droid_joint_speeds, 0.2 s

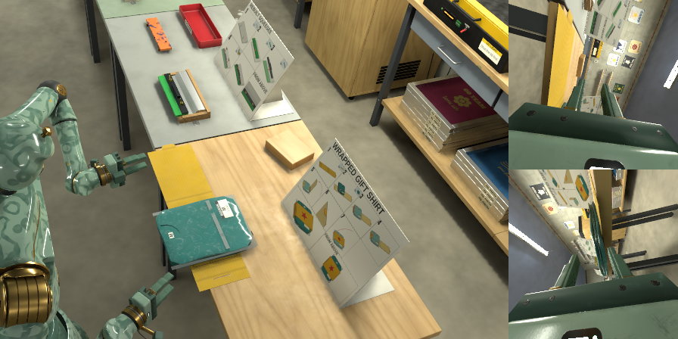R joints -7 31 -25 123 -55 -4 -16, 446 -120 28, 85 53 0, 0 0 -100, 53. L joints 91 62 -135 133 -2 -120 75, 483 315 89, 98 19 -1, 1 3 100, 30. Torso joints 239. Base. Camera 228 -954 1409, 32 61 -72, 92 -37 10

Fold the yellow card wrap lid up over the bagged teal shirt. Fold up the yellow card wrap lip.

[-0.22, -0.64, -0.01, 0.25, 0.01, -1.07, -0.12, 0.52, 0.00, 0.00, 0.00, 0.00, 0.00, 0.00, 0.00, 0.73, 0.000, 0.000, 0.000, 0.00]
